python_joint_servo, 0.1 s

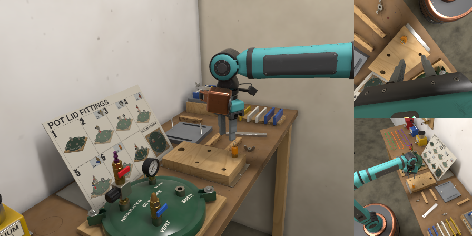R joints -31 -8 101 0 87 -52, 499 268 1030, 0 1 -100, -99 12 0, 42. Camera -115 829 1429, 79 -48 -37, -55 -83 -8
arm.servo_j([-0.547, -0.141, 1.757, 0.005, 1.521, -0.900])
arm.gripper.move(0.042)

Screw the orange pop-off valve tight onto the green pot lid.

arm.servo_j([-0.467, -0.156, 1.797, -0.005, 1.496, -1.360])
